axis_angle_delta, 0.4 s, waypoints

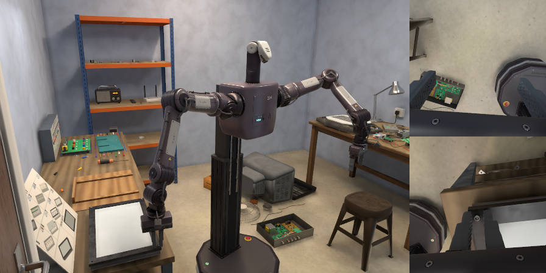R 203 -683 811, -1 0 -100, -37 -93 0, 15. L 439 455 897, 0 0 -100, 0 -100 0, 110. Base. Camera 1034 -1161 1525, -73 62 -29, 65 76 0

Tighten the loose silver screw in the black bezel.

right position: 0.0 0.0 0.0; rotation: 0.01 -0.02 1.00 29.2; gripper: 0.0
left position: 0.0 0.0 0.0
base: 0.0 0.0 0.0
